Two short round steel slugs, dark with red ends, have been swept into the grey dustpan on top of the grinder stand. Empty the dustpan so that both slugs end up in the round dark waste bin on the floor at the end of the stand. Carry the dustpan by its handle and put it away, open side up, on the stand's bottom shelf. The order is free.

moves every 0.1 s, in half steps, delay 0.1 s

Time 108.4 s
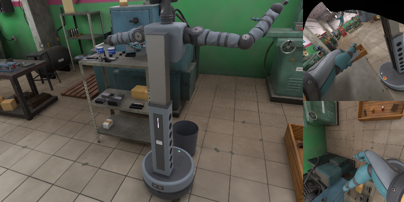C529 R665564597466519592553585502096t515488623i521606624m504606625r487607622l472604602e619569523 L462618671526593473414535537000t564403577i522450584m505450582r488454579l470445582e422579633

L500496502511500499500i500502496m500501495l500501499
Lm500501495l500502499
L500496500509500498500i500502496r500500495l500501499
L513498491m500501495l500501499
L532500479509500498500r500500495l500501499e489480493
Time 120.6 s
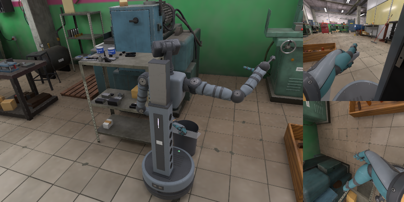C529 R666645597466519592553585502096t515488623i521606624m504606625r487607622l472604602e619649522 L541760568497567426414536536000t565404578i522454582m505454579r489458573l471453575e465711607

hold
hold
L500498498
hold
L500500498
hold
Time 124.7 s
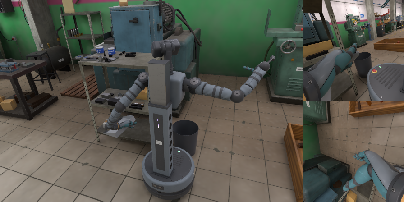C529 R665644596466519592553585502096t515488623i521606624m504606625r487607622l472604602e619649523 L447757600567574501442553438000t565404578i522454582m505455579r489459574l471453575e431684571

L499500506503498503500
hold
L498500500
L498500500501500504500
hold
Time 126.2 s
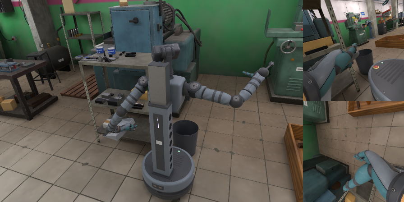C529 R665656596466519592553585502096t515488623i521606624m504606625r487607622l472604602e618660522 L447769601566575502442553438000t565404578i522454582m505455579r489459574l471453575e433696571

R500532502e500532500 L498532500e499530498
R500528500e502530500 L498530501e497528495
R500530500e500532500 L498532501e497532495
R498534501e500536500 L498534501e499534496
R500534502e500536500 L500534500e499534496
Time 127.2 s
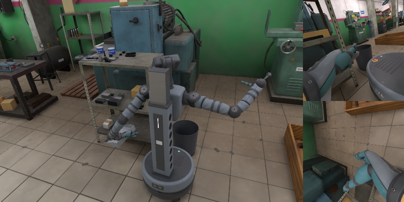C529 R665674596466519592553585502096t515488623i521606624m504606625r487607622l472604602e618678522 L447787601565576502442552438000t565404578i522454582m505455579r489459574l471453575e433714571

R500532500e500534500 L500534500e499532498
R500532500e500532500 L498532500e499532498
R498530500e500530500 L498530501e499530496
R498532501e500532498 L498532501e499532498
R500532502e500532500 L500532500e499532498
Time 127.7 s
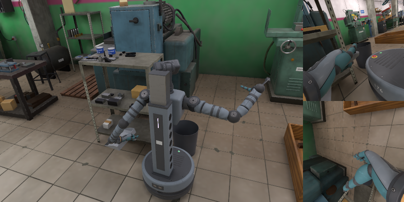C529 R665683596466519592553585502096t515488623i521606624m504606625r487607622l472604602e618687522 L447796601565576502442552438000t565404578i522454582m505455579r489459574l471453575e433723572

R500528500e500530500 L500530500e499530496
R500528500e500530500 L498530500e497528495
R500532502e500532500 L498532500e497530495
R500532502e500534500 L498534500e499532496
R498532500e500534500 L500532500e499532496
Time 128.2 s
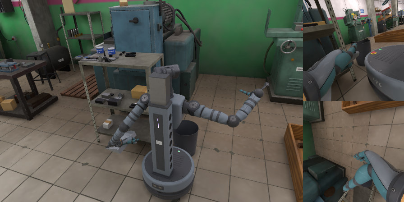C529 R665691597466519592553585502096t515488623i521606624m504606625r487607622l472604602e618694522 L447804601565576502442552438000t565404578i522454582m505455579r489459574l471453575e433730571

R498532500e500532498 L500532502e499532498
R500532500e500532500 L498532500e499532498
R500530500e500532500 L498530500e497530495
R500530502e500532500 L498530500e497530495
R500530502e500532500 L500532500e497530495
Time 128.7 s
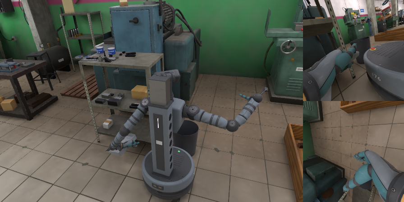C529 R665701596466519592553585502096t515488623i521606624m504606625r487607622l472604602e618705522 L447814601565576502442552438000t565404578i522454582m505455579r489459574l471453575e433741571

R500532500e500534500 L500532502e499532496
R498532500e500534500 L498532501e499532498
R498532500e500532498 L498532500e499532498
R500530500e500532500 L498530500e497530495
R500524500e503530503 L500524500e497524489
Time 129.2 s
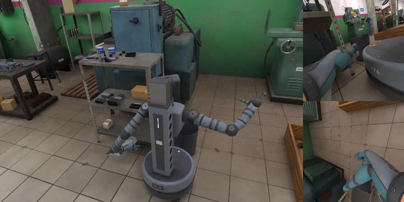C529 R665710596466519592553585502096t515488623i521606624m504606625r487607622l472604602e618714522 L447823601565576502442553438000t565404578i522454582m505455579r489459574l471453575e433750571

R500514502e503524505 L500514500e495514486
L498506500e497506489
hold
hold
hold
hold
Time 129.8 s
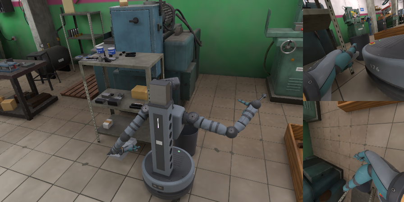C529 R665711596466519592553585502096t515488623i521606624m504606625r487607622l472604602e619717523 L447824601565576502442552438000t565404578i522454582m505455579r489459574l471453575e432752570

L496500522503498505500
L494500548504496507500
L493500568506494510500e502514509
L491502582507494512500
L497502592507492512500
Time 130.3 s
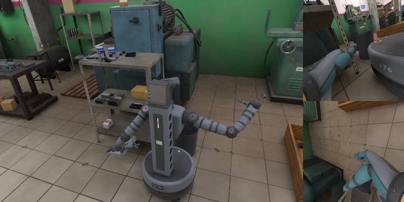C529 R665712596466519592553585502096t515488623i521606624m504606625r487607622l472604602e619717523 L445825615561579507441551437000t565404578i522454582m505455579r489459574l471453575e432754572

L501502599505492512500
L507504601505492514500
L513504600505492514500
L522504599503492511500e493514537
L529504596501494511500
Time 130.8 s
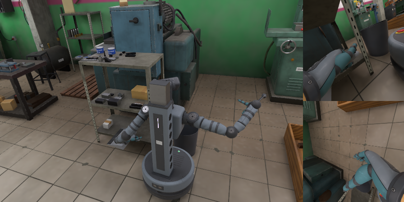C529 R665712597466519592553585502096t515488623i521606624m504606625r487607622l472604602e619717523 L448826643553584513441547434000t565404578i522454582m505455579r489459574l471453575e431758581

L536506594499494510500
L540506593499494510500
L547508589498496508500
L550508585498496508500
L553510584496496507500e511514561
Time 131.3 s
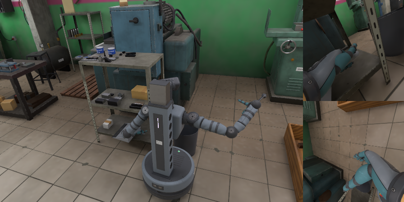C529 R665712597466519592553585502096t515488623i521606624m504606625r487607622l472604602e619717523 L460829668547587512441542430000t565404578i522454582m505455579r489458574l471453575e434763595

L551512581496496507500e514514566
L548514572498496508500e520514561
L541516564499496506500
L535516556499496506500
L531516547499498506500
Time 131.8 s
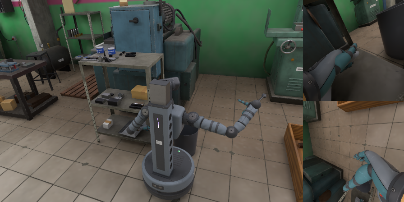C529 R665712597466519592553585502096t515488623i521606624m504606625r487607622l472604602e619717523 L473833688544589510442536427000t565404578i522454582m505455579r489458574l471453575e440766612

L522518535
L513520522
L506514510
hold
hold
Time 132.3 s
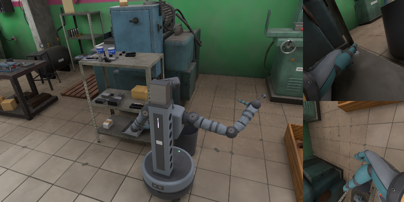C529 R665712597466519592553585502096t515488623i521606624m504606625r487607622l472604602e619717523 L477837693543590509442535426000t565404578i522454582m505455579r489458574l471453575e446768619

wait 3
L498498501
hold
hold
L500500502
hold
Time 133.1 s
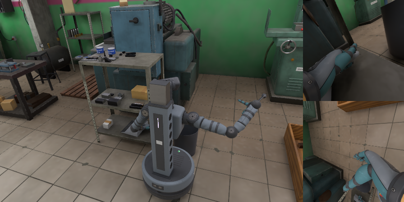C529 R665712597466519592553585502096t515488623i521606624m504606625r487607622l472604602e619717523 L476837694543590510442535426000t565404578i522454582m505455579r489458574l471453575e446768619

hold
L498504500
L498508500
L500510500500498502500
L500510500
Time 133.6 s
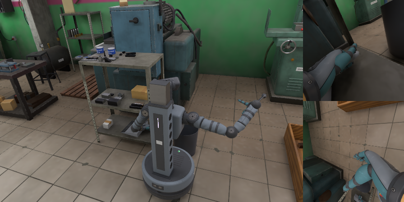C529 R665712597466519592553585502096t515488623i521606624m504606625r487607622l472604602e619717523 L477838693543590509443535426000t565404578i522454582m505455579r489458574l471453575e447768620

L498512501501500504500
L498512501
L499514498
L498498500
Lm500500499
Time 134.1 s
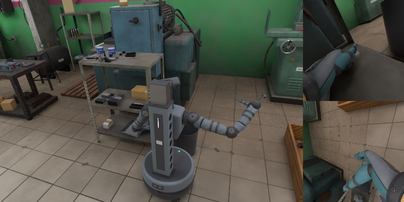C529 R666712597466519592553585502096t515488623i521606624m504606625r487607622l472604602e619717523 L476840694541591510442534426000t565404579i522454582m505455578r489458573l471453575e448768621

L500498498
hold
hold
hold
L498502500500500498500t499500501i500500499m500500499r499500500
Li500497506m500494511r500497508l500496505
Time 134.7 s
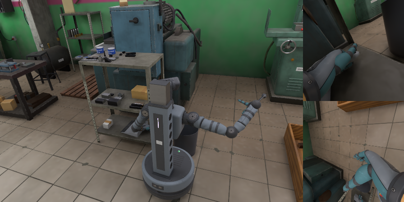C529 R665712597466519592553585502096t515488623i521606624m504606625r487607622l472604602e619717523 L476839694542590509442534426000t565404579i522454582m505455578r489458573l471453575e448768621

L499502498500500500500i501481516m500480525r499483524l498486512
L499502498i501470519m500465530r499469527l498482514
Li501474515m500469520r499472521l497484510
Lr499483509l498490504
Lt499500501i500492503m500492502r499490504
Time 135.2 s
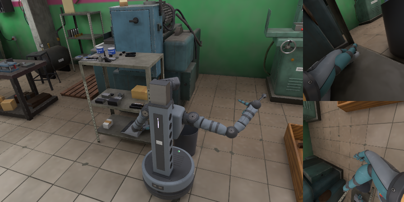C529 R666712597466519592553585502096t515488623i521606624m504606625r487607622l472604602e619717523 L476839694543590510442535426000t565405579i523428602m505424609r487432602l469436590e448768621

hold
L500502500
L504494509
L506484516t498499501
L505474514
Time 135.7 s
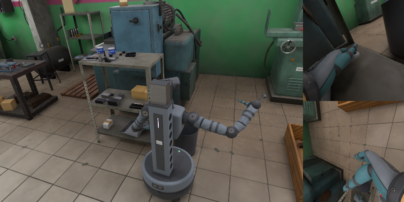C529 R666712597466519592553585502096t515488623i521606624m504606625r487607622l472604602e619717523 L477838695542590509442535426000t565405580i523420605m505416611r486422606l468431591e448768622

L502464507t499500500
L502460500t500500499
L500458500
L498454500t501500500
L497448495
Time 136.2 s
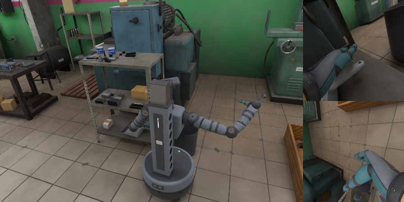C529 R665712597466519592553585502096t515488623i521606624m504606625r487607622l472604602e619717523 L478829697542590509442535426000t563404580i523420605m505416611r486422606l468431591e442766618

L493440488
L485438480
L466448464e450462462
L445462451
L434476444
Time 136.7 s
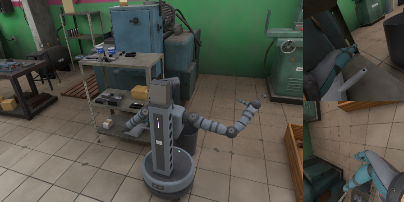C529 R665712597466519592553585502096t515488623i521606624m504606625r487607622l472604602e619717523 L472813690542590510442535426000t564404580i523420605m505416611r486422606l468431591e428756607

L432488441
L435494446
L442494452
L451494458
L458496464
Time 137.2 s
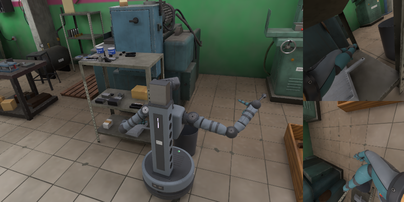C529 R665712597466519592553585502096t515488623i521606624m504606625r487607622l472604602e619717523 L455809676542590510443535426000t564404580i523420605m505416611r486422606l468431591e424752594

L466498473e492486483
L474498479e493488488
L485498488
hold
hold
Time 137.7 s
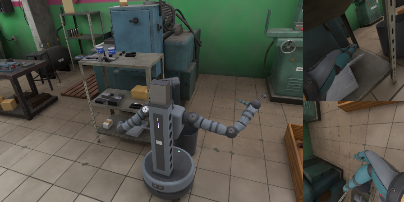C529 R665712597466519592553585502096t515488623i521606624m504606625r487607622l472604602e619717523 L448808670542590510442535426000t564404580i523420605m505416611r486422606l468431591e423750591

hold
hold
hold
L502500500
hold
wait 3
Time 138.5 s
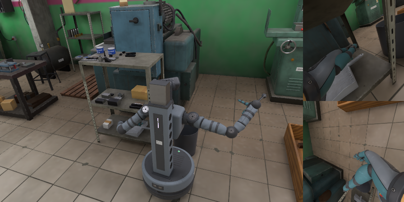C529 R665712597466519592553585502096t515488623i521606624m504606625r487607622l472604602e619717523 L448808670542590509442535426000t564404580i523420605m505416611r486422606l468431591e423750591

hold
hold
hold
hold
hold
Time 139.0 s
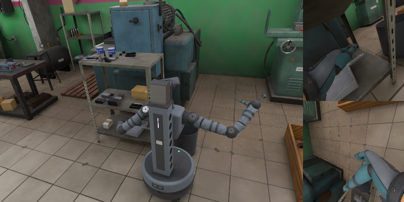C529 R665712597466519592553585502096t515488623i521606624m504606625r487607622l472604602e619717523 L448808670542590509442535426000t564404580i523420605m505416611r486422606l468431591e423750591

done
